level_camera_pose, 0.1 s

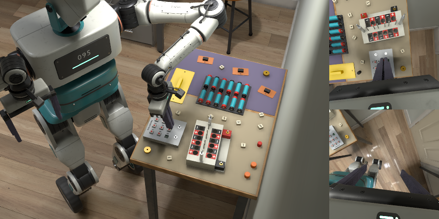R -409 1091 760, 0 100 0, -80 0 -59, 128. L -3 1294 906, 20 98 -5, -30 1 -95, 3. Base. Camera 1384, -1 80 60, 100 2 0
R398773440500600500420500441128 L499824476520598495470501405003 B500500500

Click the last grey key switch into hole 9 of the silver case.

L496824474519598494468500405000
